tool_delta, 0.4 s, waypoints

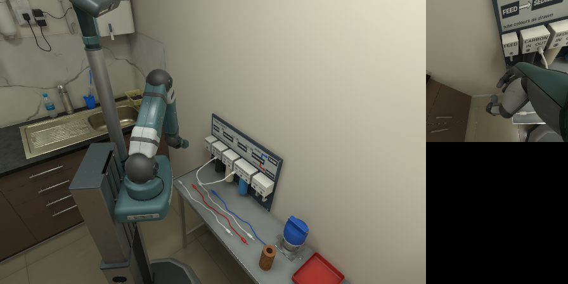R -196 881 1161, -51 62 59, 86 40 33, 12, tips 18 28 107, 17 66 108, 6 43 74. Base. Camera 1933, 1 59 81, 100 -3 0

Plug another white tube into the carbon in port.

R365548546494483466501t500500500i500500500m500500500 B500500500
